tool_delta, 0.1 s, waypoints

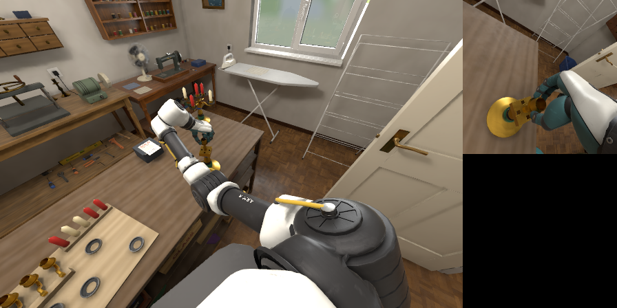R -132 484 557, 0 100 -1, 80 0 60, 25, tips 14 27 124, 24 66 125, 6 67 125, -10 40 63, -21 39 57. Base. Head -37 46. Camera 696, 0 72 69, 100 0 0

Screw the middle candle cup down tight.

R501500499500500419503t499499500i500502500m500501500r500500500l500500501 B500500500 E505500
